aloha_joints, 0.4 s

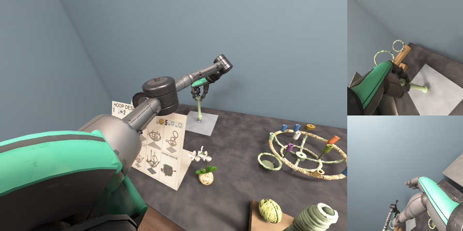R joints 35 63 19 121 -73 51 -99, 471 -222 535, 12 99 4, 99 -12 -5, 96, tips 15 -12 123, 21 106 124, 4 106 125, -13 107 122, -28 104 102. L joints 100 33 -86 39 47 -103 92, 641 466 177, -14 6 -99, 6 -100 -7, 4, tips 15 -38 123, 22 -51 123, 5 -61 125, -10 -43 56, -22 -42 51. Torso joints 181. Base. Head 48 28. Camera 152 68 522, 48 66 -57, 73 -67 -15
[1.739, 0.571, -1.502, 0.677, 0.813, -1.789, 1.614, 0.04, 0.015, -0.038, 0.123, 0.022, -0.051, 0.123, 0.005, -0.061, 0.125, -0.010, -0.043, 0.056, -0.022, -0.042, 0.051, 0.611, 1.101, 0.326, 2.105, -1.268, 0.892, -1.734, 1.00, 0.015, -0.012, 0.123, 0.021, 0.106, 0.124, 0.004, 0.106, 0.125, -0.013, 0.107, 0.122, -0.028, 0.104, 0.102, 0.181, 0.000, 0.000, 0.000, 0.843, 0.481]

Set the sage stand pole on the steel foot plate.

[1.732, 0.467, -1.525, 0.496, 0.794, -1.763, 1.536, 0.00, 0.013, -0.049, 0.119, 0.022, -0.050, 0.122, 0.005, -0.047, 0.118, -0.011, -0.043, 0.056, -0.021, -0.042, 0.051, 0.610, 1.100, 0.328, 2.105, -1.267, 0.893, -1.735, 1.00, 0.015, -0.012, 0.123, 0.021, 0.106, 0.124, 0.004, 0.106, 0.125, -0.013, 0.107, 0.122, -0.028, 0.104, 0.102, 0.181, 0.000, 0.000, 0.000, 0.842, 0.480]
